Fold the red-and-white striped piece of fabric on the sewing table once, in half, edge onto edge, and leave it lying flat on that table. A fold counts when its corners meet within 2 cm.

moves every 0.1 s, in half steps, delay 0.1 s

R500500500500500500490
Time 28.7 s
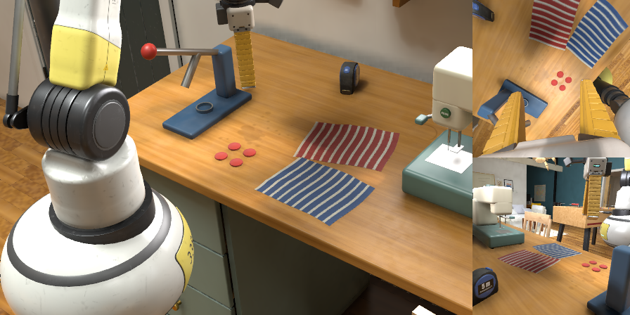C534 R485704627500600500507500400111e444574555

R510506499500492500500
R524516500500478500473
R543528500500462500500
R555536501500450500460
R560544500500444500474
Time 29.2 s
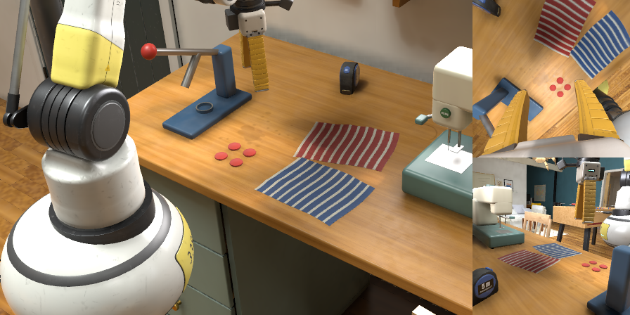C534 R491708627500600500526500404080e447576558

R560548500500444500478
R556552499500442500500
R553556500499442497479
R548560501499442497500
R540562501500442500489
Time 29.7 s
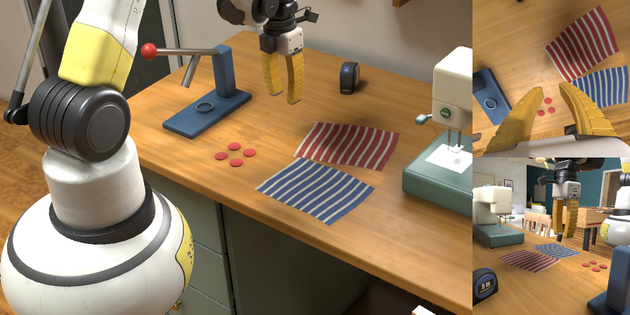C534 R506721627500600500570500429033e458585566

R533566498500450500500
R524564500500464500500
R514554500498478499500
R507542500
R503526499
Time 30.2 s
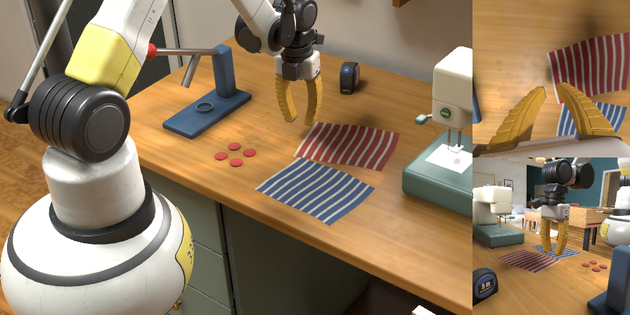C534 R512737627500600500590500457026e468597574

R500512500
hold
hold
R503512502
R505526503
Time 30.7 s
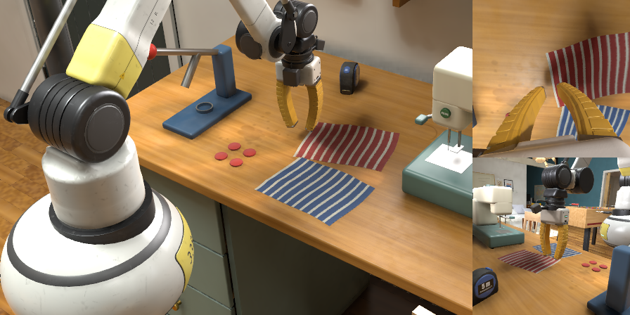C534 R512740627500600499590500456026e469599575

R505534503
R503532502
R503528499
R503524499
R500514500
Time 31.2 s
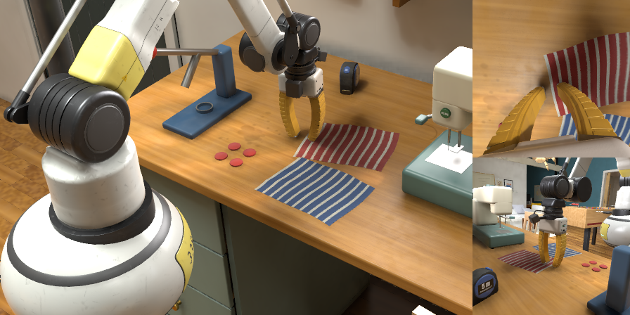C534 R514748628500600499590500456026e472605578

hold
hold
hold
R500504500502500501492
R500502500502500501485
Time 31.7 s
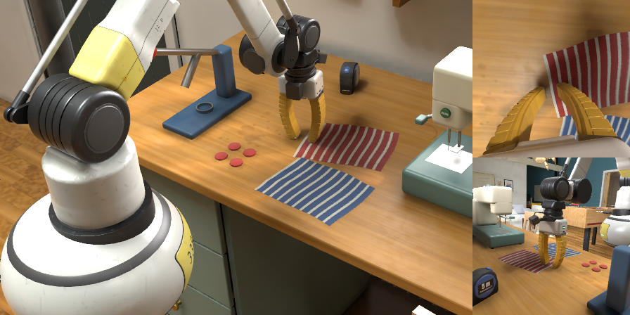C534 R514748628500600499590500456026e473606579

R500504500
R499506502500500500481
hold
hold
R500504500
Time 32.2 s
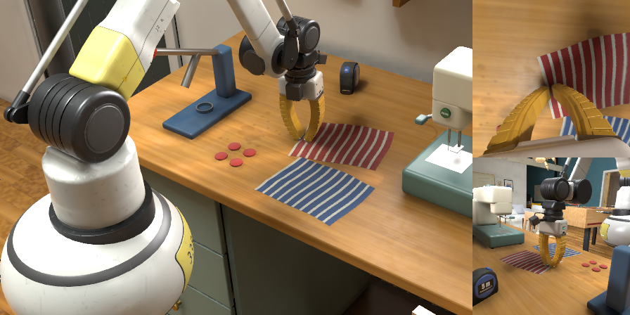C534 R514749628500600500590500456005e473606579

R500506500
hold
hold
hold
R500502500
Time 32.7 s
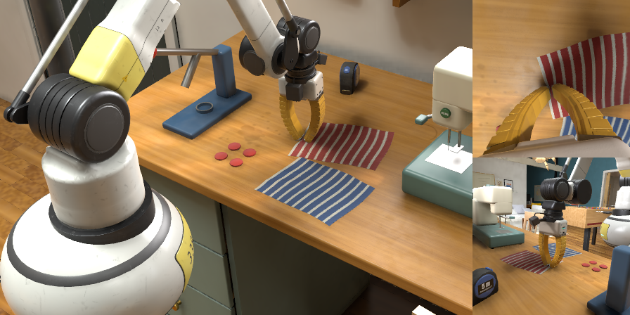C534 R514749628500600500590500456005e473606579

R501488498
R505474496
R513466495500500500495
R521466490
R533478486
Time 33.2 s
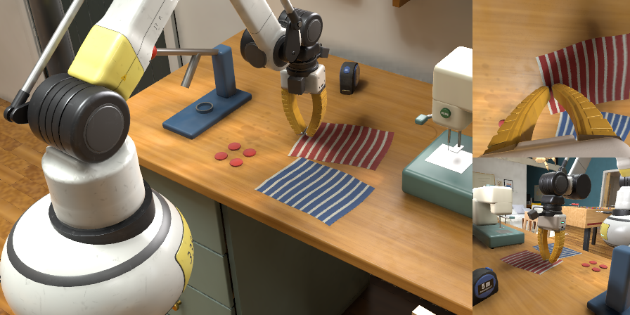C534 R516743627500600500590500456005e472603577

R541488482
R545498480
R542504480
R528504487
hold
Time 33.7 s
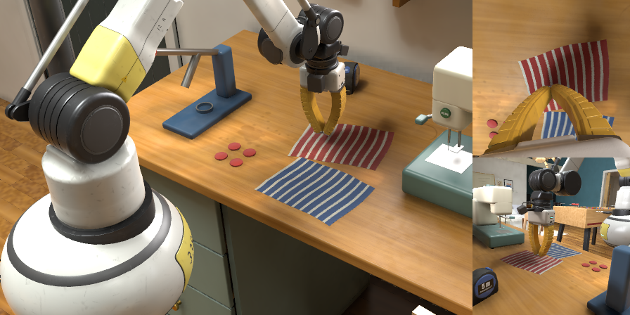C534 R526742622500600500590500456000e476603573

hold
hold
R489496505500500500510
R479492510500500500515
R464492517
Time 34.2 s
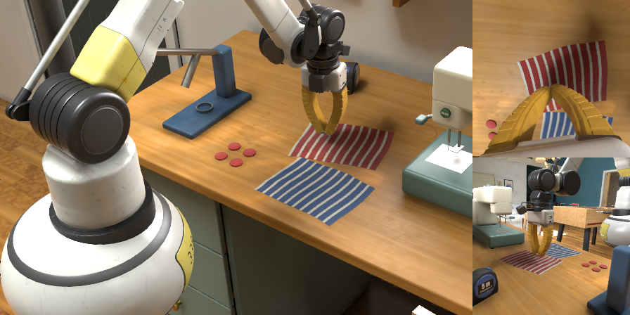C534 R525741623500600500590500456000e476603573

R457498521500500500525
R451504523
R451506523500502500500
R462506518
R472504513
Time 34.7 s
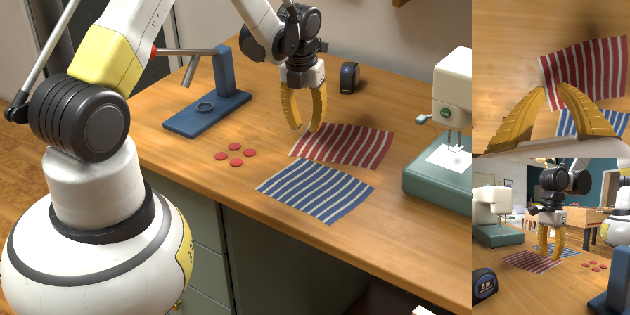C534 R513741628501600500590499456026e471601576

R487502505
hold
R500500500
hold
R500502500
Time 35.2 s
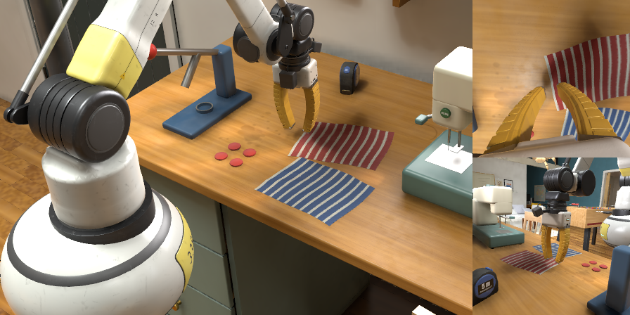C534 R511742629500600500590500456026e469601577

R500518500
R500532500500498500500
R500536500
R500526500
R498514499
